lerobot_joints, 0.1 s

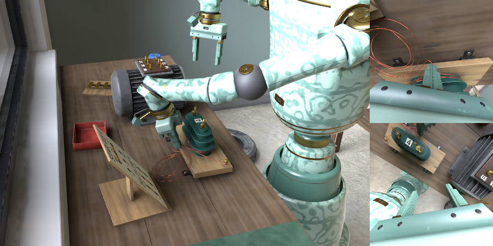R joints 106 46 -90 135 126 -104 77, 362 -143 260, 7 7 -100, 71 -71 0, 70. L joints 76 -5 -84 39 120 -112 -120, 508 12 48, -34 1 -94, -32 -94 11, 0. Torso joints 294. Base. Camera 789 1015 716, -25 -83 -49, -96 29 0
{"right_j1.pos": 106.2, "right_j2.pos": 45.8, "right_j3.pos": -89.8, "right_j4.pos": 134.8, "right_j5.pos": 126.0, "right_j6.pos": -104.3, "right_j7.pos": 77.0, "right_grip.pos": 64, "left_j1.pos": 76.3, "left_j2.pos": -4.6, "left_j3.pos": -84.2, "left_j4.pos": 39.3, "left_j5.pos": 120.2, "left_j6.pos": -112.4, "left_j7.pos": -119.6, "left_grip.pos": 0, "t1.pos": 294.2, "forward.pos": 0.0, "left.pos": 0.0, "turn_left.pos": 0.0}

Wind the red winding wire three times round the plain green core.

{"right_j1.pos": 106.1, "right_j2.pos": 46.0, "right_j3.pos": -89.8, "right_j4.pos": 134.8, "right_j5.pos": 125.9, "right_j6.pos": -104.3, "right_j7.pos": 76.8, "right_grip.pos": 64, "left_j1.pos": 76.0, "left_j2.pos": -4.9, "left_j3.pos": -83.6, "left_j4.pos": 39.6, "left_j5.pos": 120.6, "left_j6.pos": -112.5, "left_j7.pos": -120.9, "left_grip.pos": 0, "t1.pos": 294.2, "forward.pos": -0.2, "left.pos": 0.0, "turn_left.pos": 0.0}
